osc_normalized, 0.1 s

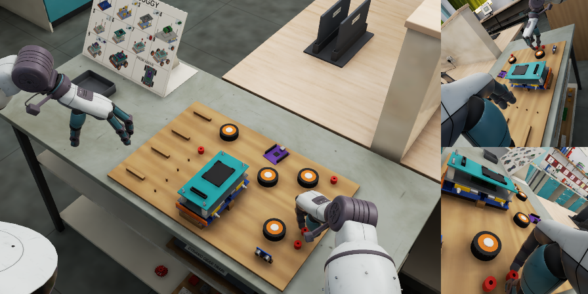R 837 -263 807, 3 5 -100, 55 83 6, 4, tips 21 39 153, 24 73 155, 9 54 80. L 637 259 985, 0 0 -100, -71 70 0, 113, tips 21 9 153, 34 -124 155, 9 -125 155. Base. Camera 111 -545 1905, 54 42 -72, 61 -79 0

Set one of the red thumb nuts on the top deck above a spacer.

[0.005, 0.010, 0.070, 0.000, 0.000, 0.000, 1.00, 0.000, 0.000, 0.000, 0.000, 0.000, 0.000, 0.000, 0.000, 0.000, 0.002, 0.000, -0.002, 0.000, 0.000, 0.000, -0.90, 0.000, 0.000, 0.000, 0.000, 0.000, 0.000, 0.000, 0.000, 0.000, 0.000, 0.000, 0.000]
